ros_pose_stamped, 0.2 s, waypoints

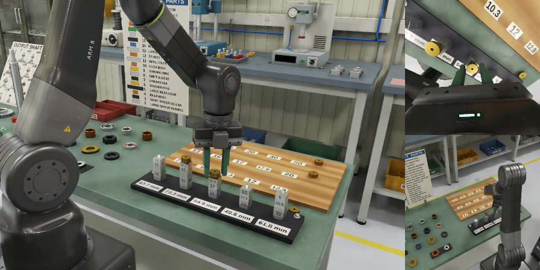R 418 -171 76, 0 1 -100, 64 -77 -1, 32. Base. Camera -263 -513 468, 81 45 -37, 50 -87 2
pose: {position: {x: 0.4181, y: -0.1708, z: 0.0759}, orientation: {x: -0.940, y: -0.342, z: 0.000, w: 0.003}}
gripper: {position: 0.0324}
base: {forward: 0.0000, left: 0.0000, turn_left: 0.000}

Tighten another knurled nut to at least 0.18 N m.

pose: {position: {x: 0.4180, y: -0.1701, z: 0.0753}, orientation: {x: -0.824, y: -0.567, z: 0.001, w: -0.001}}
